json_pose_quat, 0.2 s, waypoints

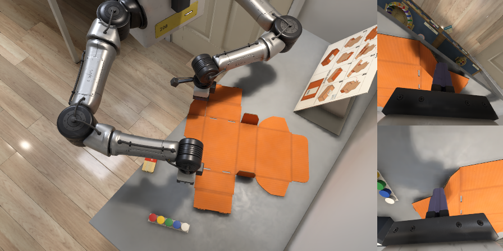R 542 -339 917, 1 -1 -100, -63 77 -1, 0. L 343 -94 915, 0 1 -100, -64 77 1, 0. Base. Camera 758 -595 1893, -32 35 -88, 66 75 6
{"right": {"position": [0.542, -0.339, 0.917], "rotation": [0.003, -0.336, 0.942, -0.005], "gripper": 0.000}, "left": {"position": [0.343, -0.094, 0.915], "rotation": [0.000, -0.338, 0.941, 0.005], "gripper": 0.000}, "base": [0.000, 0.000, 0.000]}

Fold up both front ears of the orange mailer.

{"right": {"position": [0.524, -0.317, 0.925], "rotation": [0.000, -0.338, 0.941, -0.001]}, "left": {"position": [0.362, -0.116, 0.924], "rotation": [0.001, -0.336, 0.942, 0.000], "gripper": 0.005}}
